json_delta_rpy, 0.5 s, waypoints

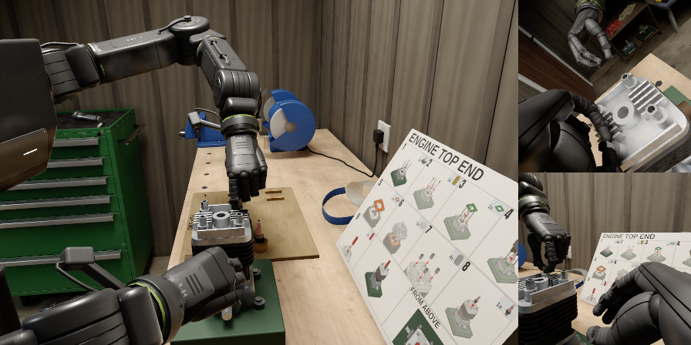R 481 -98 175, -18 76 -63, 79 49 36, 11, tips 13 27 105, 18 51 105, 3 51 105, -10 52 102, -23 53 92. L 481 77 188, 0 2 -100, -31 95 2, 1, tips 15 -28 90, 19 -46 93, 6 -37 54, -8 -34 49, -18 -33 44. Base. Camera 625 -479 462, -18 92 -35, 98 18 -4

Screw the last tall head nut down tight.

{"right": {"position": {"x": 1.0, "y": 0.5, "z": -0.5}, "rotation": {"roll": 0.0, "pitch": 0.1, "yaw": 0.0}, "index": {"index_x": 0.0, "index_y": 0.7, "index_z": 0.5}, "middle": {"middle_x": 0.0, "middle_y": 0.8, "middle_z": 0.3}, "ring": {"ring_x": 0.0, "ring_y": -0.1, "ring_z": 0.0}, "little": {"little_x": 0.1, "little_y": 0.5, "little_z": 0.0}}, "left": {"position": {"x": -0.8, "y": -2.4, "z": 0.0}, "rotation": {"roll": -1.3, "pitch": 0.5, "yaw": -52.9}, "grip": 0.00, "thumb": {"thumb_x": 0.4, "thumb_y": -7.0, "thumb_z": -3.4}, "index": {"index_x": -1.2, "index_y": 8.7, "index_z": -5.3}, "middle": {"middle_x": 0.0, "middle_y": -1.0, "middle_z": -0.9}, "ring": {"ring_x": -1.0, "ring_y": -1.9, "ring_z": -1.7}, "little": {"little_x": -0.2, "little_y": -1.9, "little_z": -0.6}}, "base": {"forward": 0.0, "left": 0.1, "turn_left": 0.0}}
